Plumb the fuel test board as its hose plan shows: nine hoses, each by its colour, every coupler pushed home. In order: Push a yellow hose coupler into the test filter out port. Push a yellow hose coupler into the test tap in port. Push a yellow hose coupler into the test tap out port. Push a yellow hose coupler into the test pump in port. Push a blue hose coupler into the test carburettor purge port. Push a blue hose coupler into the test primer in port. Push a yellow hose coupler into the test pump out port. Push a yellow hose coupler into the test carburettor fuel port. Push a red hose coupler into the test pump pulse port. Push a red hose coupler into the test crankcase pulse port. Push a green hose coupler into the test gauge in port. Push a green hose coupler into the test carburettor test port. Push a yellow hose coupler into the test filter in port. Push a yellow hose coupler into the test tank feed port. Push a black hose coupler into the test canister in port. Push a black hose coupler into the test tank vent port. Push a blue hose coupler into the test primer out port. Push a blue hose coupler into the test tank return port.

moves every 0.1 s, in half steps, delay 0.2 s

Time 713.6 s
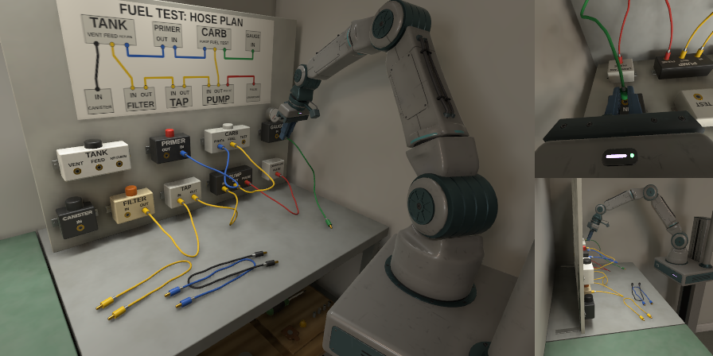C522 R518572525475592529425500434012e571486436

hold
hold
hold
R497502504
R496504504
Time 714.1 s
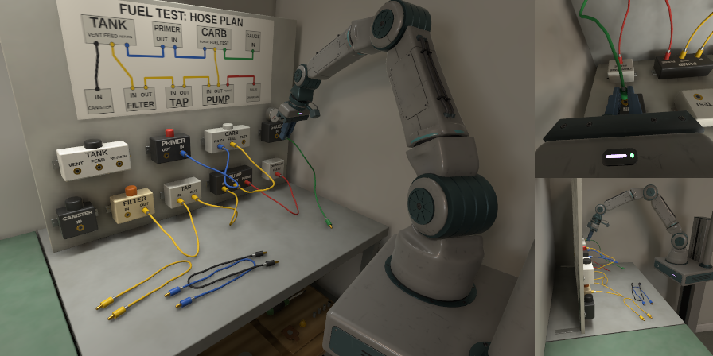C522 R518572525475592528425500434012e571486436

R494508505
R492506506
R491502509
R491498509
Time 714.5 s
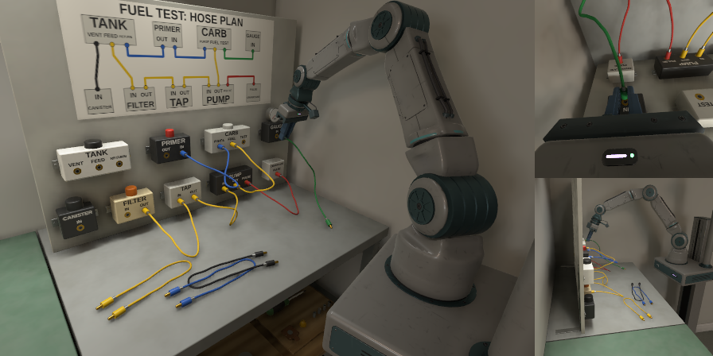C522 R518573526475593528425500434012e570486436

R493498508
R493498508
R491500509
R490500512
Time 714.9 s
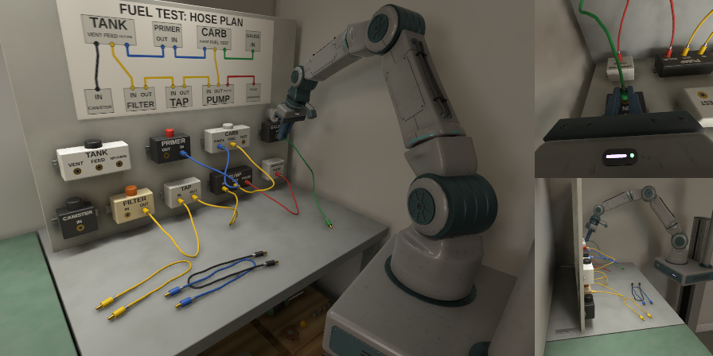C522 R516573528475593528425500434012e569488438

R488500513
R488500513
R488500515
R485500519
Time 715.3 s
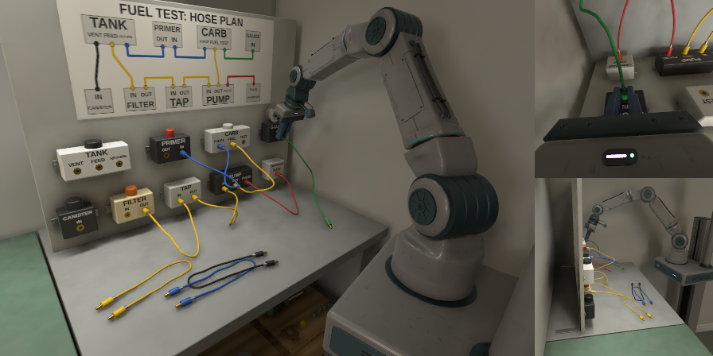C522 R515573529475593528425500434012e568489439

R483500520
R482500522
R481500521
R479500524
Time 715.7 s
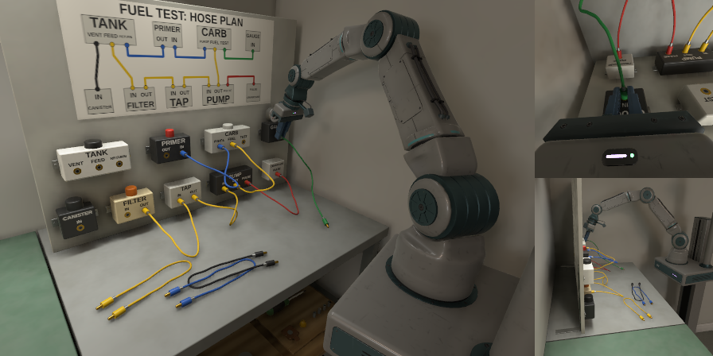C522 R514573530476593527425500434012e567491440

R498504505500500500500
R498504505
hold
hold
